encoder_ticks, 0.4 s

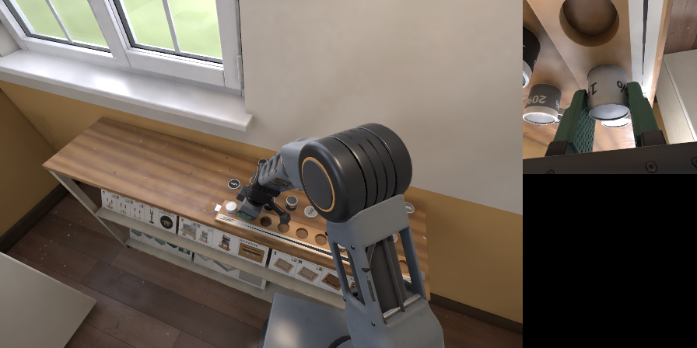R joints -39 36 111 38 23 -80, 398 331 53, 4 34 -94, -100 9 0, 34. Torso joints 455. Base. Camera 14 186 718, 62 16 -77, 25 -97 0
1606,2454,3315,2485,2311,1136,34,455,0,0,2048

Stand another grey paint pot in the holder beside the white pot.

1605,2474,3311,2509,2298,1109,24,455,0,0,2048
